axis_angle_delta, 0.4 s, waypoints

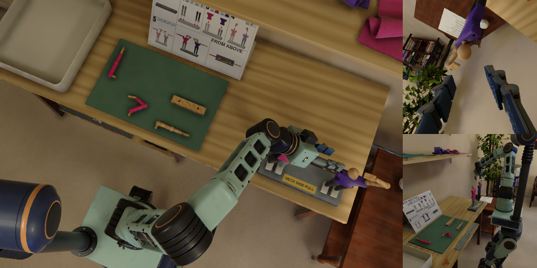R 421 -459 382, 23 -77 -59, 68 56 -47, 49. Base. Camera 59 -198 1481, 25 10 -96, 39 -92 0

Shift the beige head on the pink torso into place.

position: 0.5 7.6 -0.4; rotation: 0.55 -0.31 -0.78 27.8; gripper: 5.2
